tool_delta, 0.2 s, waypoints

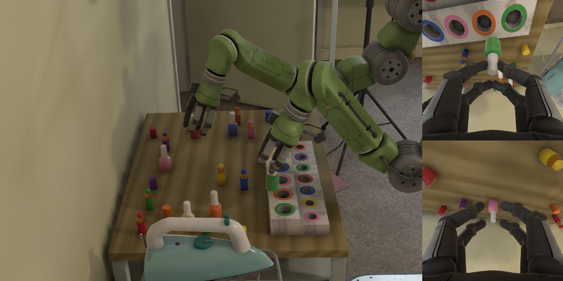R -94 823 1437, -41 91 -7, 17 0 -98, 24, tips 18 -20 147, 18 20 147, -18 20 147, -18 -20 147. L 92 790 1195, -43 90 9, -20 0 -98, 10, tips 18 13 146, 18 -14 146, -18 -5 143, -18 5 143. Base. Camera 946, -3 52 86, 100 5 0

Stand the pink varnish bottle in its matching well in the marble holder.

R452502525499498497501i500499500m500499500r500501500 L530532498499501500490t500482491i500527486m500518490r500482490 B500500500
